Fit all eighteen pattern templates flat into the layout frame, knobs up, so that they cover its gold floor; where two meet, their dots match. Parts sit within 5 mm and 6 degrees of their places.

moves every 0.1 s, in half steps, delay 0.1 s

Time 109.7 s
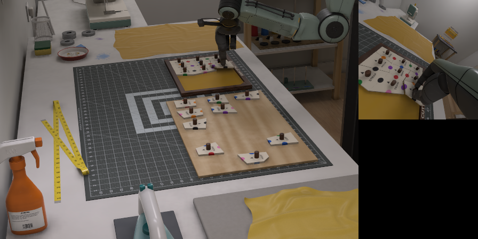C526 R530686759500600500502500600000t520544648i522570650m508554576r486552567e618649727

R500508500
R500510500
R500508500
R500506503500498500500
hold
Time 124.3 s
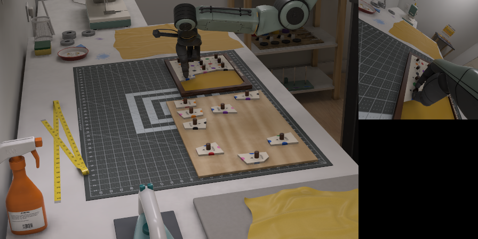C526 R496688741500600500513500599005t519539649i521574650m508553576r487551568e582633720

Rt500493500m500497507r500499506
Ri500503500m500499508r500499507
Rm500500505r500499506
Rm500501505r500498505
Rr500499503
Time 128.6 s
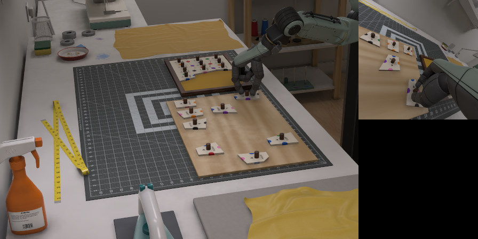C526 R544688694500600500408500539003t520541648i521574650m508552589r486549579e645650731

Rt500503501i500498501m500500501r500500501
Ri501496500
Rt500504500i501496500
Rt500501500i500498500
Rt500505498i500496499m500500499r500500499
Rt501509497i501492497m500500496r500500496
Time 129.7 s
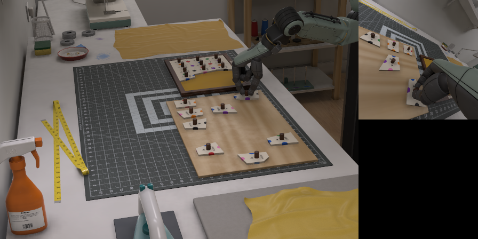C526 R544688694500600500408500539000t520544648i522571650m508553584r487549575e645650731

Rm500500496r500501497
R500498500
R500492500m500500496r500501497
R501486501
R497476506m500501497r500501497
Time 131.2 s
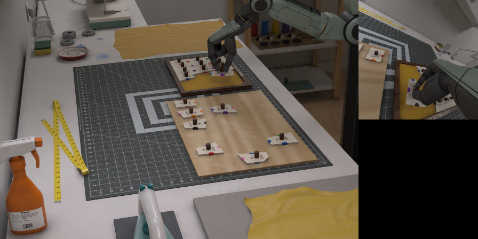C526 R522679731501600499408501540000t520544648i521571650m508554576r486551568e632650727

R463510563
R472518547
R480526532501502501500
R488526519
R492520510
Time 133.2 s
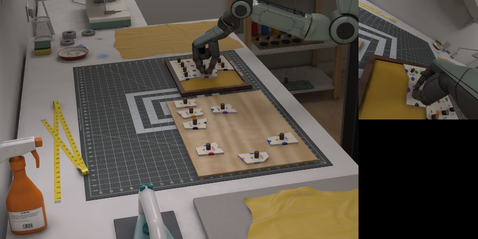C526 R514688744500600500408500538000t520544648i521570650m508554576r486551568e627650728

hold
Rt501505499i501495499
Rt500499500i500499500
Ri500501500
hold
Rt500500499i500501500
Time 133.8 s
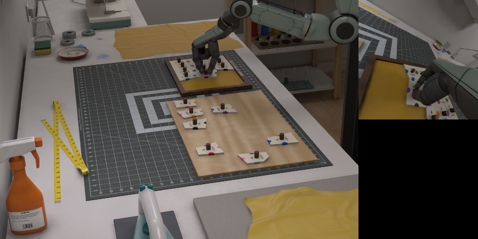C526 R514688744500600500408500538001t520542649i521572650m508554576r486551568e627650728

Rt500499500i500501500
Rt500495500i499505500m500500501r500500501
Rt500490500i499510499m500499506r500498505
Rt500491500i499508500m500499505r500497507
Ri499504500m500499509r500498508
Rr500500507
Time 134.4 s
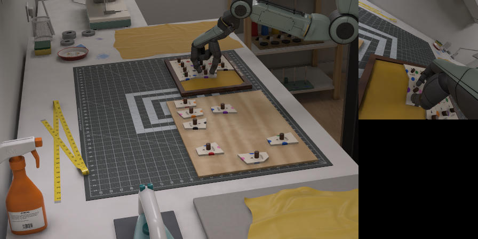C526 R514688744500600500408500538015t520533648i520581650m508552584r487548576e627650728

Ri500499500m499500506
hold
Rm500500503r500500501
Rm500500502
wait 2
R500488500
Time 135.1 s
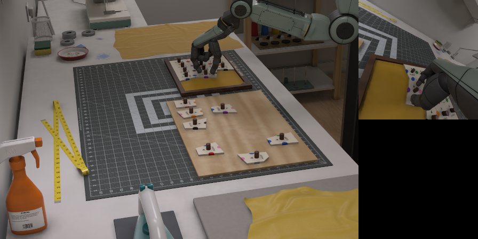C526 R514688744500600500408500538015t520532648i520581650m508552589r487548579e627650728

R500478500
R500472494500496500500
R499472484500492500500
R494472470500482500500
R494476454499470499500t500501500i500499500
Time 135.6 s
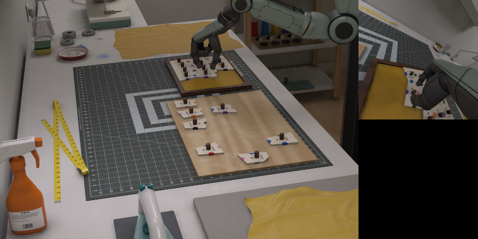C526 R513682742499600500406499534015t520532648i520581650m508552589r487548579e625650728

R492480434499458499500
R490488417500448500500t500504499i500495499m500500499r500500499
R486494402500438500500t500502500i500498500m500501500r500500501
R485498392499432499500i500498500r500499500
R485500389497430500500t500504499i500496499m500500498r500500498
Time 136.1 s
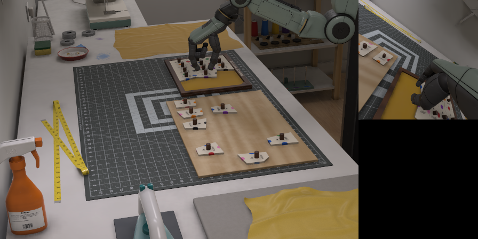C526 R510678720500600501401500486011t520535648i521578650m508552589r487548579e620649727

R485500389497428500500t500500501i500500501m500500501r500501500
R485500389497428500500t500501500i500498500m500499500r500501500
R485500389497428500500t500498501i500502501m500500502r500500502
R484500387497428500500
R484500387497430500500
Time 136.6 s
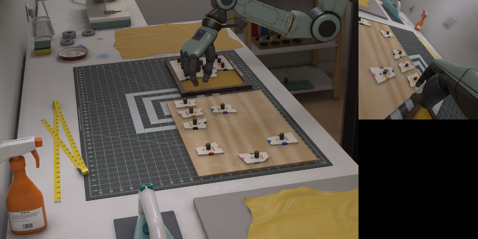C526 R506678686500600501437501422010t520535649i521577650m508552589r487549580e603644723

R485500386499430499500
R485500389499430499500
R488498398497434500500
R487500409497442500500
R491502425497452500500
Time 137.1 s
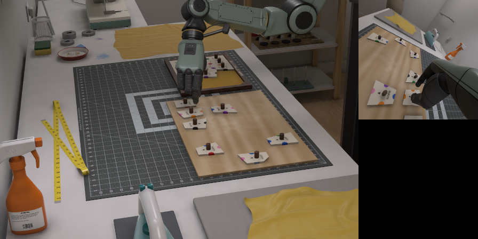C526 R502678660500600501491501400011t520535649i521578650m508552590r487548580e580631711

R493504439497464500500
R493510457499474499500
R496514471500480500500
R498514483499488501500
R499510490
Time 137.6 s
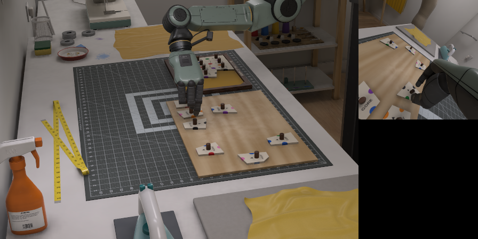C526 R501681646500600501520501402011t520535649i521578650m508552590r487548580e570621703

R500506497500498500500
hold
R500500500
hold
hold
R500510500
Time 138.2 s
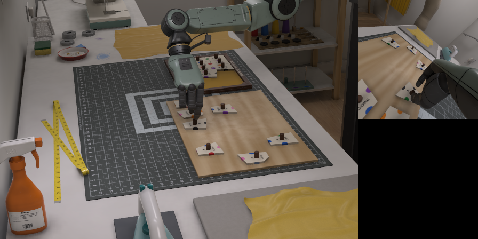C526 R500682646500600500521500402011t520535649i521578650m508552590r487548580e570620703

R500520500t500502500i500498500
R500522500t500504499i500496499m500500499r500500499
R500520500t500501500i500498500m499500500
R499514499m499500500
R500508500t500502499i500497499m500500499
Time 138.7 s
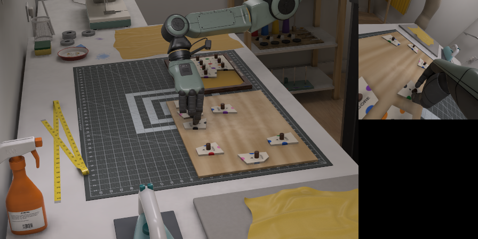C526 R500687646500600500521500402007t520537648i521575650m508552589r487548579e569619703

Rt500500501i500498500m501500500r500500501
Rt500499500i500499500
Rt500502500i500497500m500500499r500500499
Rt500501500i500499500m500500501r500500499
Rt500504500i501496500r500499500
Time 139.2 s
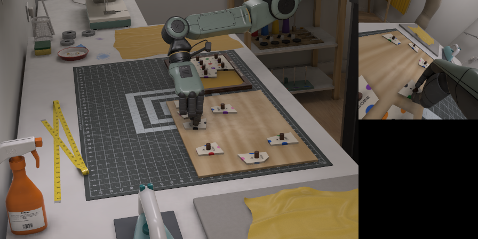C526 R500688646500600500521500402004t520538648i521572650m508552589r487548579e569619703

Rt500504500i501496500m500500501r500500501
Rt500504500
Rt500504500i500495500
Rt500502499i500497499m500500499r500500499
Rt501506498i501494498m500500497r500500497
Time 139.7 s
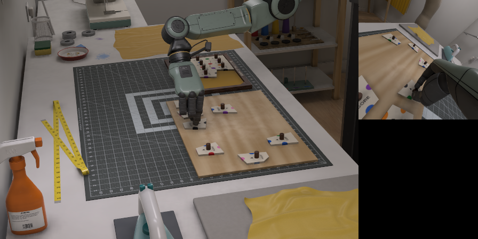C526 R500688646500600500521500402001t520541649i522569650m508552589r487548579e569619703

Rt501510497i502491496m500499496r500500496
Rm500500496
Ri501491497m500500496r500500496
Rm500500496
Rm500500496r500500497
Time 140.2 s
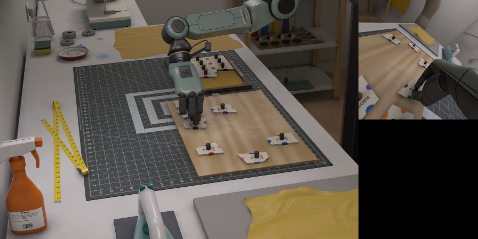C526 R500688646500600500521500402000t520542648i522568650m508552583r487548574e569620703

Rm500500496r500501497
R500492500
R500484500m500500496r500501497
R501476504500504500500
R505470512500510500500m500501497r500501497
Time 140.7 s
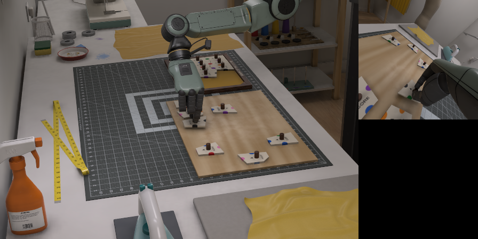C526 R500685646500600500520500402000t520542648i522568650m508552578r487550570e570621703

R507470523500520500500
R511474533500530500500
R516482545499540499500m500501499r500502499
R519490553499546499500
R520496560500554500500
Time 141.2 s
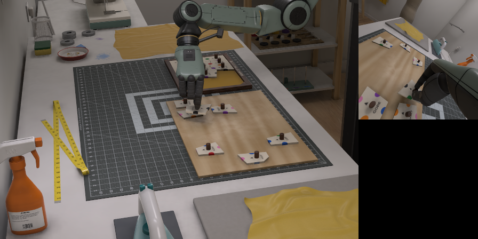C526 R504678657500600499484499401000t520542648i522568650m508554576r487552567e584633711

R521500570501562499500
R525502578501568499500
R526502582500572500500
R527502583500574500500
R527502583503574500500
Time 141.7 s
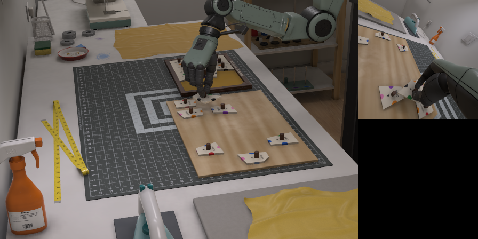C526 R510678677500600499431499428000t520542648i522568650m508554576r487552567e608646720

R527502583503574500500
R524502583501574499500
R524502583501574499500
R524502583503576500500
R526502585503576500500
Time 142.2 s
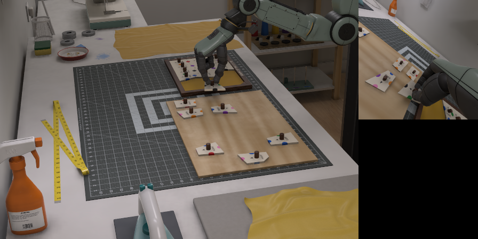C526 R518678702500600499400500498000t520542648i522568650m508554576r487552567e626650725

R527500583503574500500
R526500582503574500500
R524502583504576499500
R526502585503576497500
R526502585503574497500
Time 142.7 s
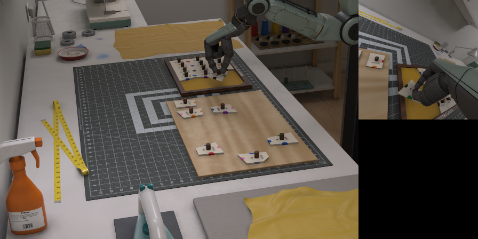C526 R525678723500600499419500558000t520542648i522568650m508554576r487552567e632650726

R525502580503572497500
R522500575503566497500
R518502565503558500500
R516510553504548499500
R512518540503536497500
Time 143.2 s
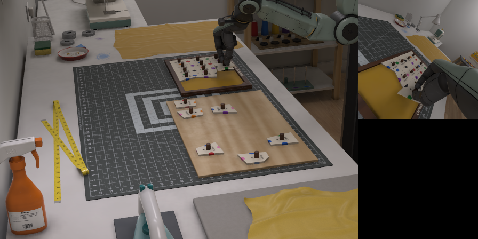C526 R531679742499600500464500593000t520542648i522568650m508554576r487552567e627650726

R507524529501526499500
R506526519501516499500
R504524510501510499500
R503516506
hold
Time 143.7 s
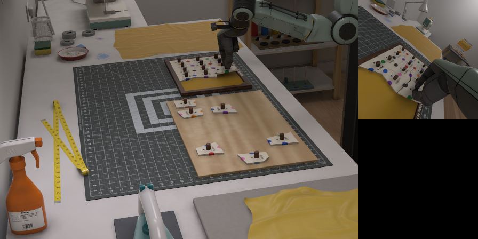C526 R532685747500600500478500598000t520542648i522568650m508554576r487552567e626650726

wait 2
R500502500
R499506501500498500500
R500510503
R501510501
R500510500
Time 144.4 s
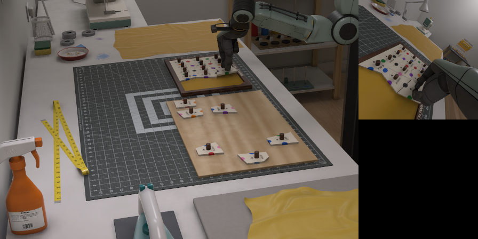C526 R532687747500600500477500597000t520542648i522568650m508554576r487552567e627650726

R500508500
R500504503
R498502507500498500500
hold
hold
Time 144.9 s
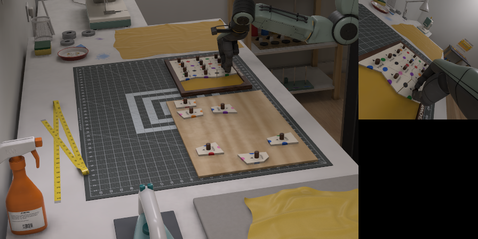C526 R532688748500600500477500597000t520542648i522568650m508554576r487552567e627650726

hold
Rt500505499i501495499
Rt501500500i500499500
Rt500499500i500501500
hold
Rt500499500i500501500
Ri500502500
Rt500495500i499506500m500500501r500500501
Rt500491500i499510500m500500502r500498505
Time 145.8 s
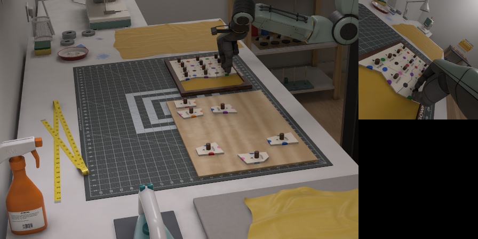C526 R532688748500600500477500597004t520539649i522570650m508554576r487552567e627650726

Rt500493500m500498508r500499506
Rm500499505r500499506
Ri499502500m500499508r500499506
Rm500500506r500498505
Rm499500506r500498505
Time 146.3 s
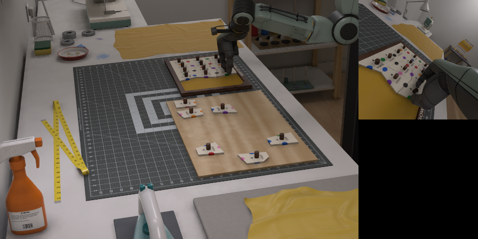C526 R532688748500600500477500597015t520532649i520580650m508553584r487550576e627650726

hold
Rt500501500m500500502
hold
hold
R500490500
R501478499
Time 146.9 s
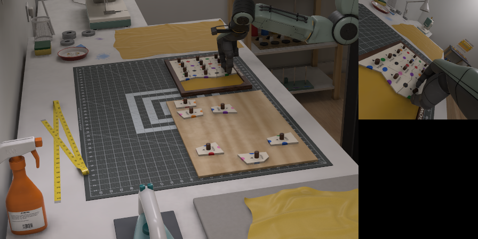C526 R532688748500600500477500597015t520532649i520580650m508552589r487548580e627650726

R499472493500496500500
R496472484500492500500
R493472466500486500500
R491474446500478500500t500502500i500498500
R488482424499466499500t500504499i500497499
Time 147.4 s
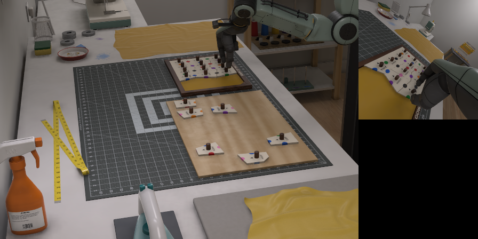C526 R531680743500600500468499595015t520532649i520580650m508552589r487548580e626650725

R486490405499458499500t500507498i501493498m500500498r500500497
R481494387500452500500t500501500i500499500m500500501r500499500
R480498377499446501500t500502500i500497500m499500500r500500499
R479502373497444500500t501505499i501495499m500500497r500501497
R479502370497442500500t500498501i500501501m500500501r500500501
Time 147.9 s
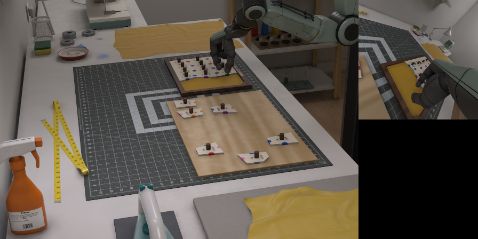C526 R526678713500600501431499572008t520537648i521576650m508552589r487548579e626650722

R478500372497442500500r500500502
R478500372497444500500t499495501i499505501
R478500372497444500500
R478500372497444500500
R479500373497444500500
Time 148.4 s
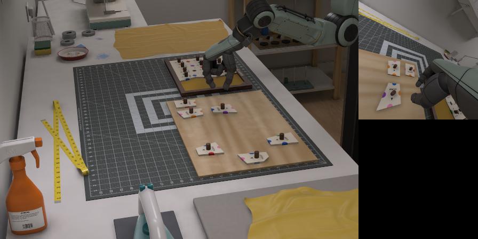C526 R520678674501600502402500521011t519535649i521578650m508552590r487548580e619648715

R479500373496442501500
R478500372496442501500
R478500372497444500500
R479498370497444500500
R477498374496444501500
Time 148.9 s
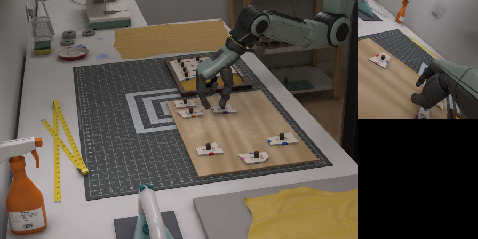C526 R515678642501600502404501473011t519535649i521578650m508552590r487549580e607643703

R480500383496448501500
R481500396496454501500
R484502414497462500500
R488506433497470500500
R491510451496478501500
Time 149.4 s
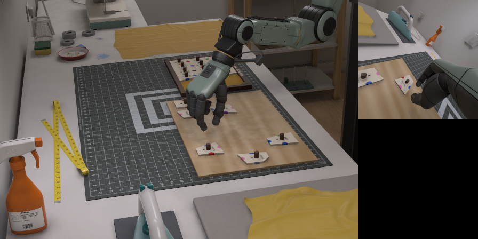C526 R510679614500600502425501434011t519535649i521578650m508552590r487549580e594633690

R493514466496486501500
R495514480499492501500
R498512491499496501500
hold
hold
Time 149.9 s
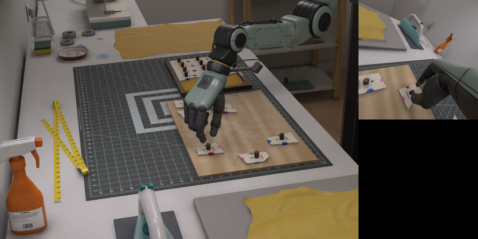C526 R509682607500600500432500427011t519535649i521578650m508552590r487549580e591630688

R499498501500500500500
hold
R499502499
R499512499
R500520500t500502500i500499500
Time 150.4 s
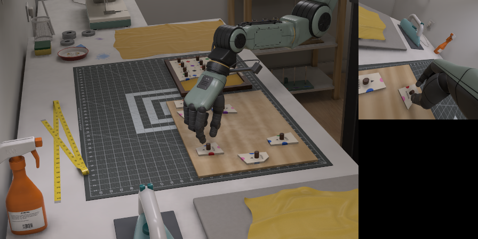C526 R508683607500600500432500427011t519535649i521578650m508552590r487549580e591630687

R501522501
R500520500t501506499i501495499m500500498r500500498
R500514500t500502500i500498500m499500500r500499500
R500508500t500499500i500501500r500500501
Rt500502500i500498500m500500499r500500501
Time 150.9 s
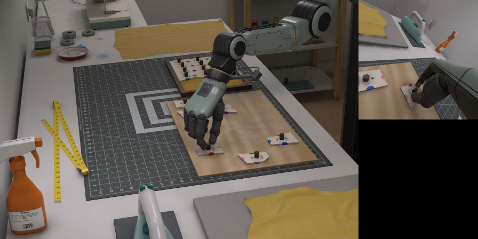C526 R508688607500600500432500427006t520539648i521575650m508552589r487548579e591630687

Rt499500500i500500501m500501500
Rt500504500i500497500
Rt500503500i500496500m500500501
Rt500504500i500495500
Rt500503500i501496500
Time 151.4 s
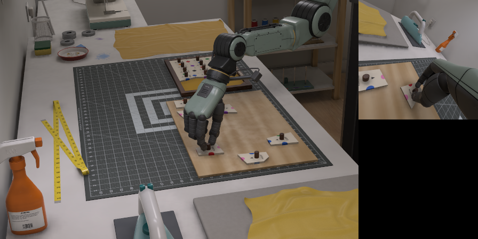C526 R508688607500600500432500427002t520541648i521572650m508553589r487548580e591630687

Rt500503500i501495500
Rt500502499i500497499
Rt501505498i501494498m500500497r500500497
Rt501509497i501491496m500499496r500500496
hold
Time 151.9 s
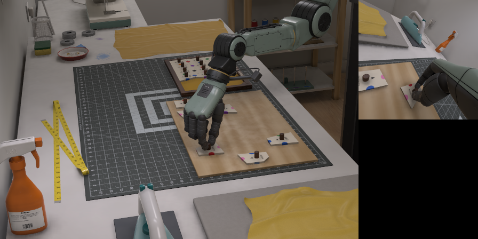C526 R508688607500600500432500427000t520542648i522569650m508552587r487548577e591630687

Ri501491497m500500496r500500496
Rt501509498m500500496
Rm500500496r500500497
Rm500500496r500501497
hold
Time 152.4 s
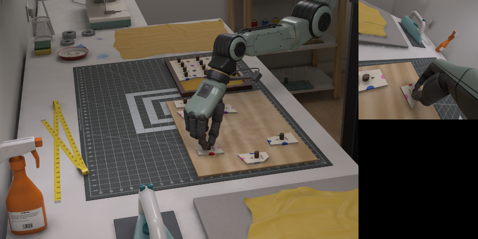C526 R508688607500600500432500427000t520543648i522569650m508552582r487549573e591630687

R500492500t501509497m500500496r500501497
R500484503
R500476508m500501497r500501497
R499470517
R497468532
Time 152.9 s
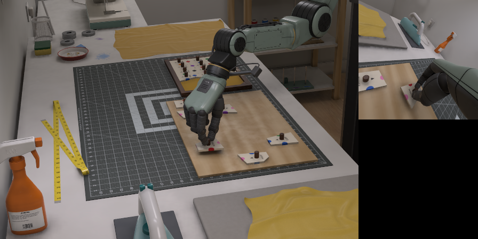C526 R508683608499600500432500427000t520543648i522569650m508553577r487550568e592631689

R496474549m500501498r500501499
R495482572
R492488592
R491496609
R492500619
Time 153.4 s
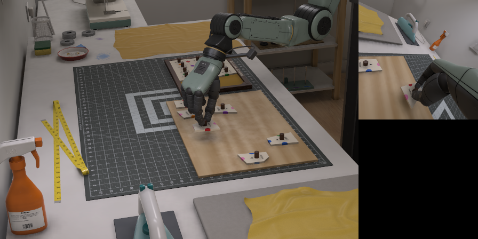C526 R506678630499600500432499427000t520543648i522569650m508554575r487551567e596637700

R490502623
R490502623
R490502623
R490502623
R490502623
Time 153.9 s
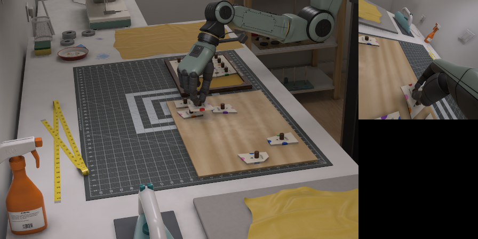C526 R504678664499600500432499427000t520543648i522569650m508554575r487551567e601643715

R490502623501502499500
R489500624
R490500623
R490502623
R489502621
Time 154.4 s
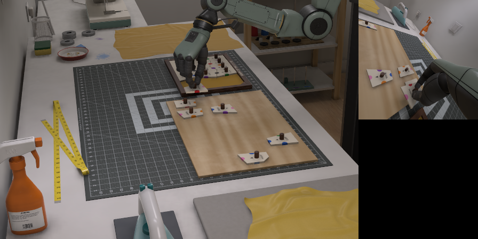C526 R501678701499600499431499427000t520543648i522569650m508554575r487551567e602644726

R491500611
R491500600
R493506582
R494512565
R496520547
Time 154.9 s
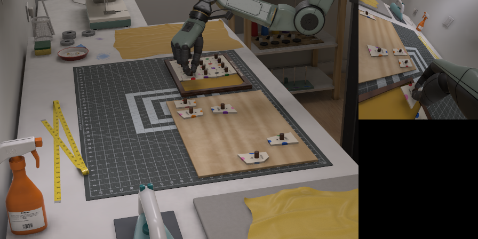C526 R499680723499600500431499427000t520543648i522569650m508554575r487551567e599643734

R497528532
R499526520
R500518508
R501510504
hold
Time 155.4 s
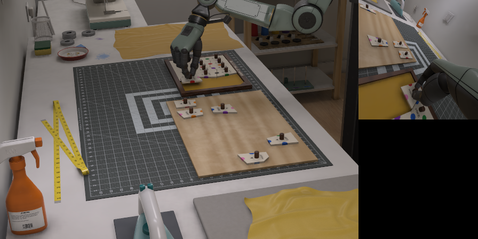C526 R499685728500600500431500427000t520543648i522569650m508554575r487551567e599642736

hold
hold
R500502500
R500504503
R500506503
R500508500
